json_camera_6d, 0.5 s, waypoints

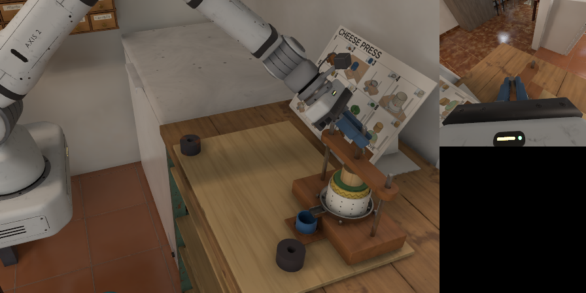R 284 -16 799, 70 71 2, -50 51 -70, 11. Camera 694, -1 -81 -58
{"arm": {"position": [0.284, -0.016, 0.799], "rotation": [0.509, -0.483, -0.713, -0.498, 0.511, -0.701], "gripper": 0.011}}

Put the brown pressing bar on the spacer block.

{"arm": {"position": [0.284, -0.007, 0.805], "rotation": [0.507, -0.482, -0.714, -0.505, 0.506, -0.700], "gripper": 0.030}}
